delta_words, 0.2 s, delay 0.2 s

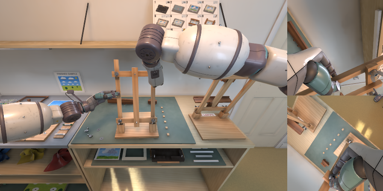R 54 203 577, -4 25 97, 17 96 -24, 4, tips 21 40 153, 24 76 155, 8 55 93. L -153 324 584, 98 -20 6, 0 -27 -96, 1, tips 22 -44 153, 24 -74 154, 9 -56 78. Base. Head 0 30. Camera 1443, 0 50 87, 100 0 0

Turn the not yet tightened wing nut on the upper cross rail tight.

R right 2 up 1 away 1 tipnear 1 cw 7 tipleft 28 open 1t500500500i500500500m500500500 L right 1 down 1 tipaway 0 close 1t500476492i504523492m500500500
